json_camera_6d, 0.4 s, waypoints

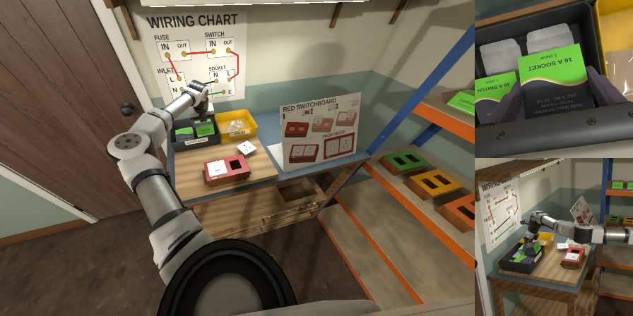R -178 -181 826, -11 37 92, 96 -21 20, 85. Base. Camera 601, 0 -67 -74
{"arm": {"position": [-0.178, -0.181, 0.826], "rotation": [-0.270, -0.905, 0.328, 0.956, -0.213, 0.200], "gripper": 0.085}, "base": [0.000, 0.000, 0.000]}

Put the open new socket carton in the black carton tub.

{"arm": {"position": [-0.174, -0.153, 0.836], "rotation": [-0.231, -0.971, 0.066, 0.957, -0.215, 0.193], "gripper": 0.081}, "base": [0.000, 0.000, 0.000]}
